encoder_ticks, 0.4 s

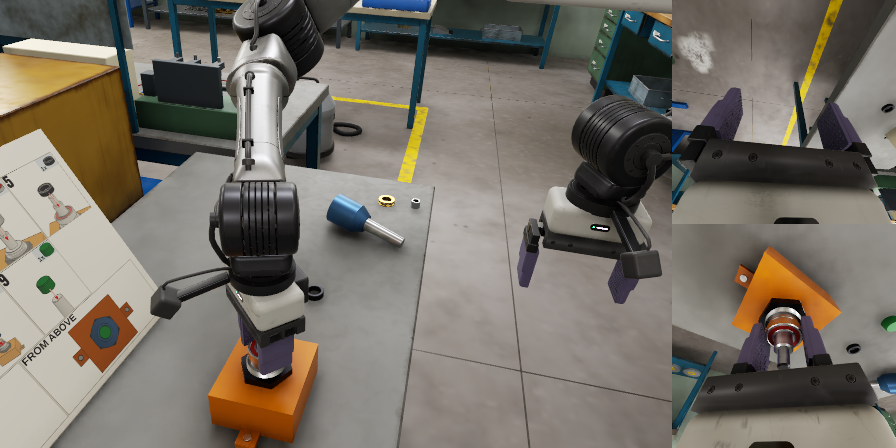R joints 48 39 -64 63 63 -73 -115, 574 -370 889, 0 0 -100, -71 -71 0, 41. L joints 46 9 -71 90 46 -98 70, 447 -35 968, 0 0 -100, 0 -100 0, 94. Torso joints 512. Camera 960 -215 1319, -83 -17 -53, -23 97 4
2589,2495,1317,2760,2765,1220,740,41,2570,2150,1245,3075,2573,932,2848,94,512

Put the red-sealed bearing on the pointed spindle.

2588,2490,1317,2752,2764,1225,737,57,2570,2150,1246,3075,2573,933,2848,94,512
